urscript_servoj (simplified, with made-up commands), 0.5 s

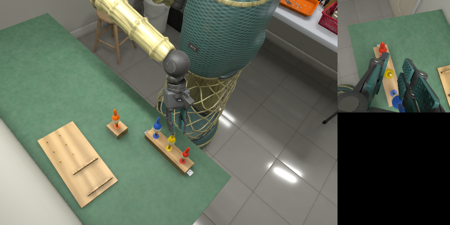R joints 114 15 78 113 -91 -54 45, 612 245 1024, 27 42 -87, 84 -55 -1, 28. Torso joints 571. Base. Camera 1005 439 1735, -48 -30 -82, -67 73 13
servoj([1.9906, 0.2645, 1.3690, 1.9686, -1.5915, -0.9405, 0.7929])
rq_move(191)
set_torso([0.571])
set_base([0.000, 0.000, 0.0000])

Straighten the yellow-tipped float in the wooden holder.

servoj([1.9219, 0.2783, 1.3524, 1.9646, -1.6021, -0.8897, 0.6360])
